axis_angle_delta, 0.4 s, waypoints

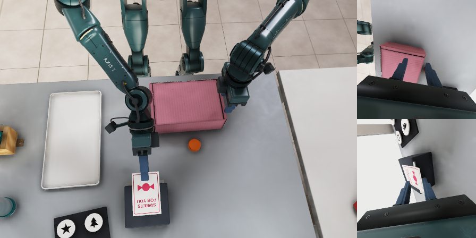R 750 -114 876, 82 -1 -58, -58 1 -82, 30. L 570 138 924, 3 0 -100, 100 -1 3, 45. Base. Camera 907 -75 1635, -38 9 -92, 10 99 5

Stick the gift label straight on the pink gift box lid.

right position: 0.0 0.0 0.0; gripper: 0.0
left position: 0.0 0.0 0.0; rotation: -0.26 0.14 0.96 0.1; gripper: 0.8
base: 0.0 0.0 0.0
